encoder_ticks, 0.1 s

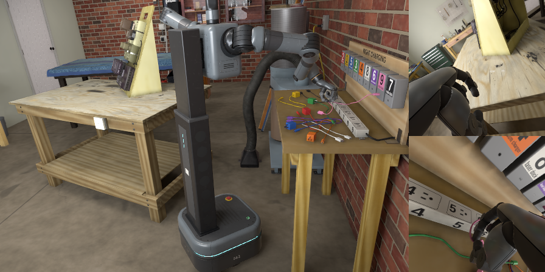R joints 74 41 -101 83 53 -85 128, 634 -217 915, -6 -13 -99, 51 -86 8, 0, tips 17 37 108, 24 49 109, 6 45 64, -14 43 56. L joints 68 135 -98 130 -107 98 -23, 182 523 1061, -5 17 -98, 81 -56 -14, 14, tips 17 -25 108, 26 -67 109, 6 -44 75, -13 -40 66. Torso joints 758. Base. Camera -643 -1356 1438, 37 84 -39, 90 -43 -8
2890,2514,900,2998,2653,1078,3503,0,17,37,108,24,49,109,6,45,64,-14,43,56,2821,3579,931,3525,831,3160,1789,14,17,-25,108,26,-67,109,6,-44,75,-13,-40,66,758,0,0,2048

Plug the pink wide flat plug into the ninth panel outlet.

2890,2514,900,2999,2653,1077,3503,0,18,46,103,23,40,103,6,45,64,-13,43,56,2821,3579,931,3525,831,3161,1789,13,17,-26,108,26,-67,109,6,-44,75,-13,-40,67,758,0,0,2048
